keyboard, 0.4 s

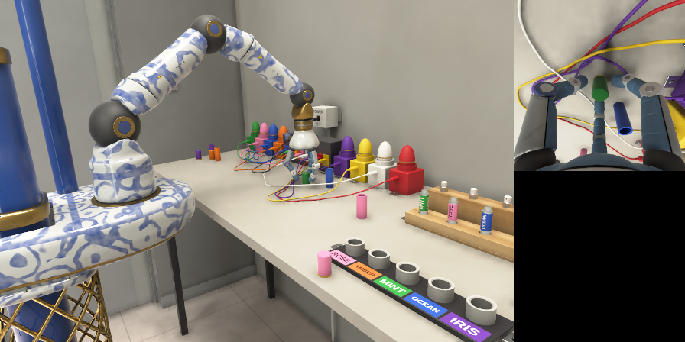R 132 328 1122, 1 100 -1, 100 -1 0, 41, tips 0 -29 146, 25 14 146, -25 14 147. Base. Camera 360, -2 26 97, 100 7 0

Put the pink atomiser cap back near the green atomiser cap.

> r12 x1
